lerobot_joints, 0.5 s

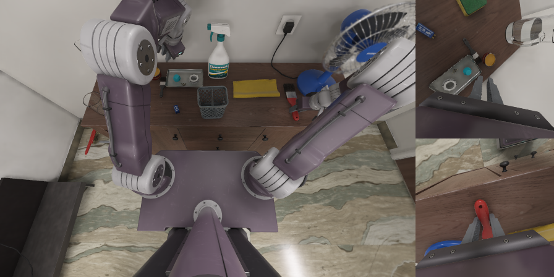R joints 45 34 113 39 23 -79, 402 -435 17, 35 0 -94, 0 100 0, 27. L joints -14 29 83 -34 54 -16, 567 184 186, 40 37 -84, 62 57 54, 14. Torso joints 570. Camera -2 -1 656, 36 0 -93, 1 -100 0
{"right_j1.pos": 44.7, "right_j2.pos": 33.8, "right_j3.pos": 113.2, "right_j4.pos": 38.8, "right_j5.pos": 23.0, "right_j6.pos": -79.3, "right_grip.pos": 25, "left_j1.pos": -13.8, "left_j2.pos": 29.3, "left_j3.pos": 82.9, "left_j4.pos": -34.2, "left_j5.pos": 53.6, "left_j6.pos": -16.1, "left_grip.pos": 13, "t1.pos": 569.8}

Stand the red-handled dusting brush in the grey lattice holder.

{"right_j1.pos": 43.5, "right_j2.pos": 27.9, "right_j3.pos": 109.3, "right_j4.pos": 23.7, "right_j5.pos": 34.4, "right_j6.pos": -57.4, "right_grip.pos": 16, "left_j1.pos": -13.8, "left_j2.pos": 29.2, "left_j3.pos": 83.0, "left_j4.pos": -34.2, "left_j5.pos": 53.5, "left_j6.pos": -16.1, "left_grip.pos": 13, "t1.pos": 569.8}
